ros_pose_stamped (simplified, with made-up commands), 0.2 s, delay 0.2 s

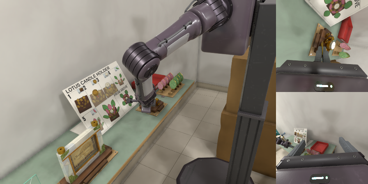R 311 -530 397, 81 57 -12, 56 -82 -13, 110. L 392 151 77, 38 -65 -66, 21 -64 74, 2. Base. Camera -143 982 713, 51 -71 -48, -84 -54 -9
right_pose: {position: {x: 0.3109, y: -0.5303, z: 0.3967}, orientation: {x: -0.726, y: -0.179, z: -0.618, w: 0.244}}
right_gripper: {position: 0.1100}
left_pose: {position: {x: 0.3921, y: 0.1512, z: 0.0772}, orientation: {x: 0.894, y: 0.174, z: 0.137, w: 0.389}}
left_gripper: {position: 0.0023}
base: {forward: 0.0000, left: 0.0000, turn_left: 0.000}

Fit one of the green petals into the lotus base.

right_pose: {position: {x: 0.3110, y: -0.5304, z: 0.3966}, orientation: {x: -0.726, y: -0.179, z: -0.618, w: 0.243}}
left_pose: {position: {x: 0.3948, y: 0.1441, z: 0.0705}, orientation: {x: 0.894, y: 0.175, z: 0.137, w: 0.388}}
left_gripper: {position: 0.0000}
